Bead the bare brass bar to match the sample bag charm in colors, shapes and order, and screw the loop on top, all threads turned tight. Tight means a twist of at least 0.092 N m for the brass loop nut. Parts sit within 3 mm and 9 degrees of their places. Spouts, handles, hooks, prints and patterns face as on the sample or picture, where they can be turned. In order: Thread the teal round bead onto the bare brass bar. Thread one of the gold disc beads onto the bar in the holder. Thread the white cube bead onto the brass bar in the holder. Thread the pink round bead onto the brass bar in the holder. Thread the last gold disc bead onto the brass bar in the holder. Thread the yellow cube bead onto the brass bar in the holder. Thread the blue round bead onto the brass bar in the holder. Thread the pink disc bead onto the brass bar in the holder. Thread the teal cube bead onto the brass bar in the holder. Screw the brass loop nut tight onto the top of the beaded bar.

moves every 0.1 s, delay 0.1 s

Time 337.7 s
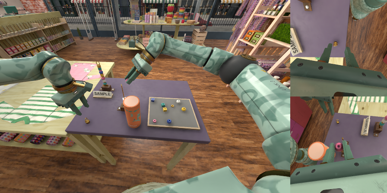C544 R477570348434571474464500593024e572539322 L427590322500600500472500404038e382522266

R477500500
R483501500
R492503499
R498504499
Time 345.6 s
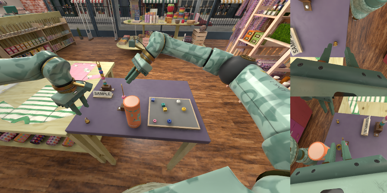C544 R477570348434571474464500593017e573539321 L428590322500600500472500404038e382522266

hold
R500499499
hold
R493499500
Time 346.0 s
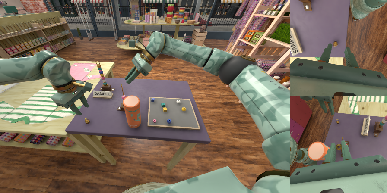C544 R477570348434571474464500593017e573539321 L428590322500600500472500404038e382522266

R482500500
R477501500
R480502500
R488502500
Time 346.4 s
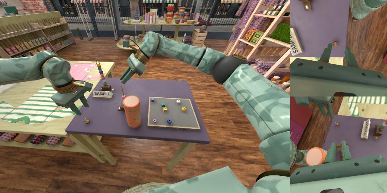C544 R470571348434571474463500593017e566539322 L428590322500600500472500404038e383522266

R495503500
R499505499
R500507499
R500508499
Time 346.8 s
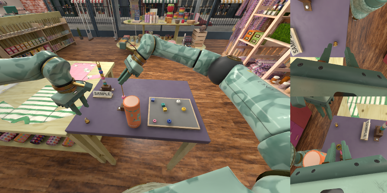C544 R468573348434571474464500593017e565540322 L428590322500600500472500404038e382522266

R500510499
R501515500
R501522500
R500528500
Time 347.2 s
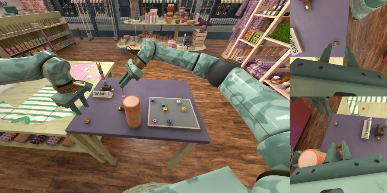C544 R468579348434571474463500593017e565544322 L428590322500600500472500404038e382522266

R500532500
R500530500
R501523499
R501514499
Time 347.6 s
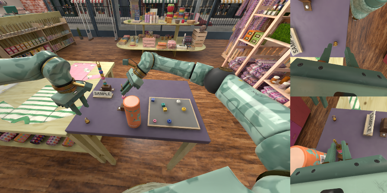C544 R468591348434571474463500593017e565550322 L428590322500600500472500404038e382522266

R500507500
R500503500500500500513
hold
hold
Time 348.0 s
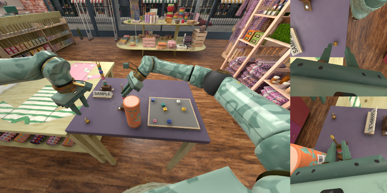C544 R468594348434571474463500593017e564552321 L428590322500600500472500404038e382522266

hold
hold
hold
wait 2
R510498503
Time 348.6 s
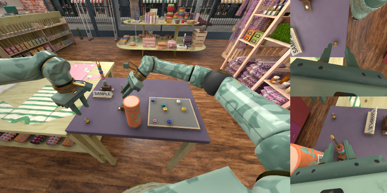C544 R468594348434571474463500593030e564552321 L428590322500600500472500404038e382522266

R521498507
R534501507500501500500
R543505505500502500497
R548511499500505500500
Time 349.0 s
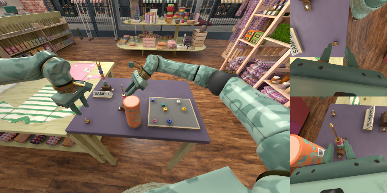C544 R478594351434571475464500593030e575552320 L428590322500600500472500404038e382522266

R549516493500507499500
R549518489500509499500e550504480
R549518489500510500500e549502476
R549519490500510500500
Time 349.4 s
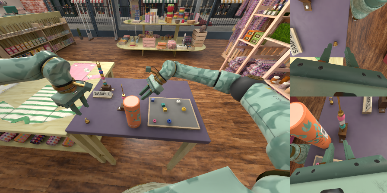C544 R499600348432571483475500597027e596554311 L428590322500600500472500404038e382522266

R548519491500509500500
R547519491500508500500
R544518492499506500500
R536515494499503499500
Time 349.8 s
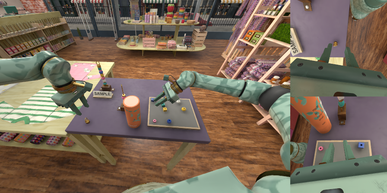C544 R519609344430571492488499599027e612555300 L427590322500600500472500404038e382522266

R526511497500501499500
R513506499
R504502499
hold
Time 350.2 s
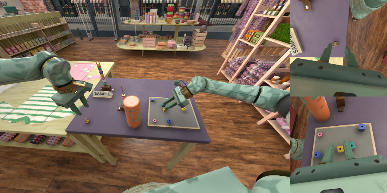C544 R528613343430571493490500599027e615555296 L427590322500600500472500404038e382522266

hold
R500505500
R500512500
R500514500
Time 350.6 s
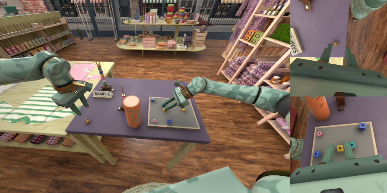C544 R528615343430571493490500599027e615556296 L428590322500600500472500404038e382522266

R501511500
R501507500
R500503500
hold
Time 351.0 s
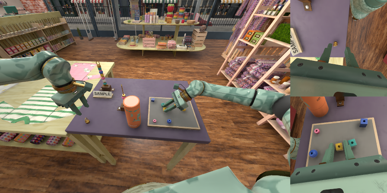C544 R528619343430571493490500599027e614557296 L428590322500600500472500404038e382522266

hold
R500500499500500500488
hold
hold
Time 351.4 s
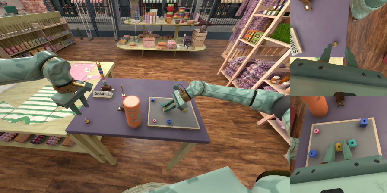C544 R528619343430571493490500599019e614557296 L428590322500600500472500404038e382522266

hold
hold
R500499500500500500495
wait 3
R500488499
R499475499
R494463500500498500500
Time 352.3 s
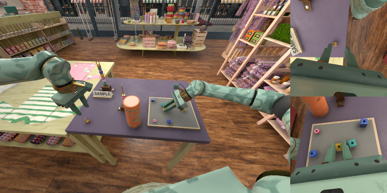C544 R528615343430571493490500600019e615555296 L428590322500600500472500404038e382522266

R487457501500496501500
R476458501500494500500
R467462502500493500500
R461465503500492500500
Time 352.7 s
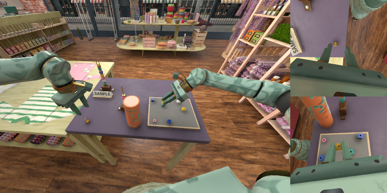C544 R521599344431571489484500599019e610551302 L427590322500600500472500404038e382522266

R459466503500491501500e469488527
R459467503500491501500
R459468503500491500500
R458469503500492500500
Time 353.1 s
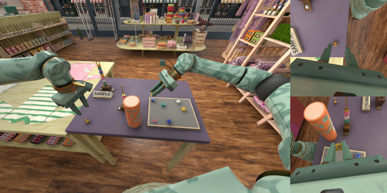C544 R504585345432571480471500596019e596546313 L428590322500600500472500404038e382522266

R457471503500494501500
R457474503500497501500
R460479503
R466485503
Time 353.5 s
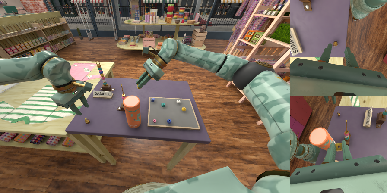C544 R486573347434571474464500593019e580541320 L428590322500600500472500404038e382522266

R474491502500500500500
R486495501
hold
hold
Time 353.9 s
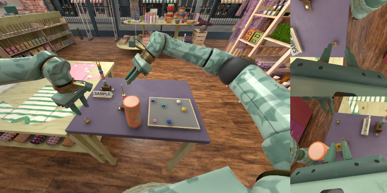C544 R477570348434571474464500593019e573539321 L428590322500600500472500404038e383522266

hold
hold
hold
R488497500
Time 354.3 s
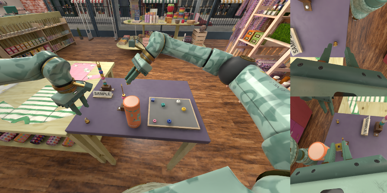C544 R477570348434571474464500593019e573540321 L428590322500600500472500404038e382522266

R477495500
R476497499
R484500500
R493502500
